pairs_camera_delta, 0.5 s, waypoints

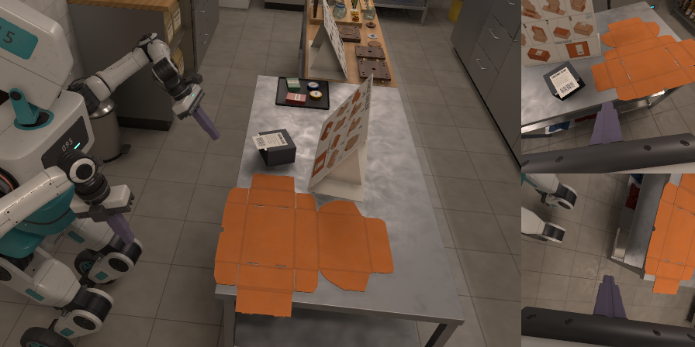R -333 162 1070, 20 69 70, 98 -14 -15, 0. L -148 -125 1386, 53 71 46, -22 64 -73, 0. Base. Camera 1023, 5 -74 -67

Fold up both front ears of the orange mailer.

R: position x=+39 y=+21 z=-30 rotation rx=+12.4 ry=+42.3 rz=+26.3 | L: position x=+0 y=+0 z=+0
